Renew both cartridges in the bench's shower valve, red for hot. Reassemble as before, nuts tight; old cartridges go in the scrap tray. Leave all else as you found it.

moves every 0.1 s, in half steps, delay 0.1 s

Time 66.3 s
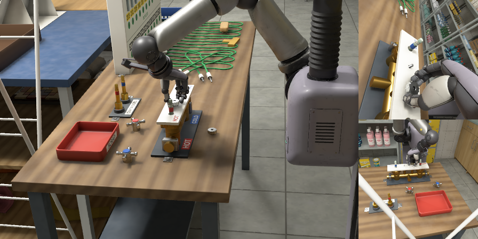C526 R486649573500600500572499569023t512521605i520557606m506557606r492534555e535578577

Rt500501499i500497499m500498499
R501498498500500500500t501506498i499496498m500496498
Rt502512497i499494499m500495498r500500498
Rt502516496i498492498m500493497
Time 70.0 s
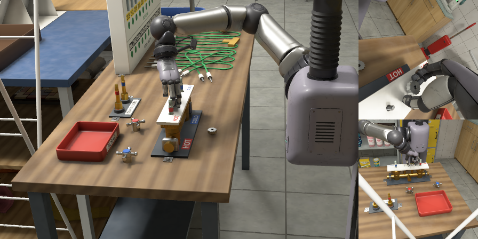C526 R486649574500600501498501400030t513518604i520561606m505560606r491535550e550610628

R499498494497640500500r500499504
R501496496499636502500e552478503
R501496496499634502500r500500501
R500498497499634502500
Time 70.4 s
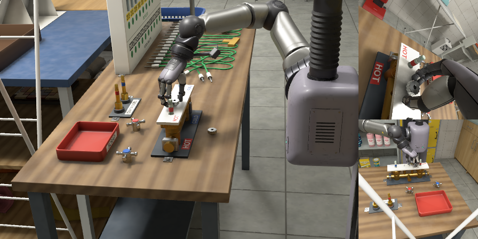C526 R486649573501600501425501434032t513517604i520562606m505562606r491534555e563609631

R497498498499636502500e482432460
R498498499499642502500
R497498498499646502500e440406415
R498496499500650503500
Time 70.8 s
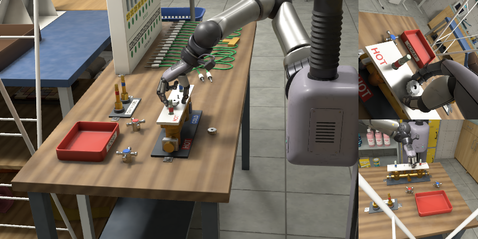C526 R486649573501600500400501508032t513517604i520562606m505562606r492534555e562598625

R498498499502652501500e421414381
R498498499502654501500
R500500497502654501500e419460387
R500498497502652501500
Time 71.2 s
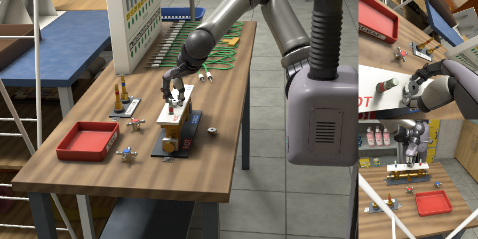C526 R486648573501600500443501582032t513517604i520562606m505562606r492534555e550582607

R501498496502650501500
R502500497503650500500e452486389
R502500497501650498500t500501500i500498500m500498500e465482371
R500498497502620501500t500505500i500494500m500494500e479484382
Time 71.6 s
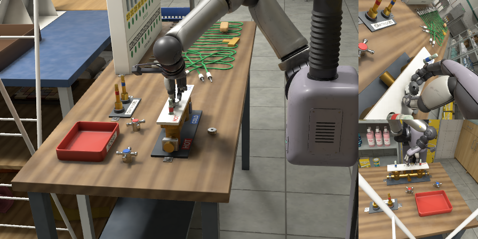C526 R486649573500600500529500596032t513517604i520562606m505562606r492534555e538579589

R498494496500572503500i500494500e490490421
R500496497499530502500t500504500i500493499m500494499
Rt500504500i500495499m500494499
Rt500501499i499498499m500498499
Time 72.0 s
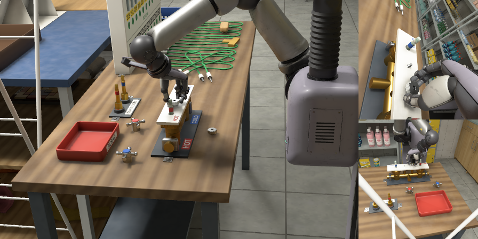C526 R486648573500600500575500567023t513521605i520556606m505556606r492534555e535577573

Rt501507498i499497499m500497499r500500499
Rt501513497i499494499m500495498r500500497
Rt502515496i499493498m500494497
R501498498500468500500i499492498m500493497
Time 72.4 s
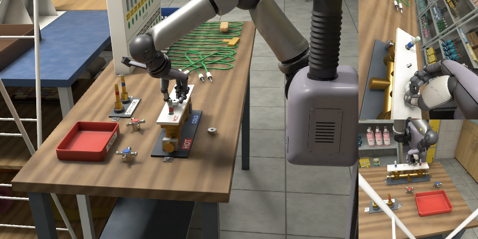C526 R486648573500600500575500566020t512523604i520555605m505555605r492534553e535577573

R501498498500420500500r500500498
R501498498502378501500i499492498r500500498e559468520
R501498498502356501500t501514496r500500498
R500498500500350500500e577478575
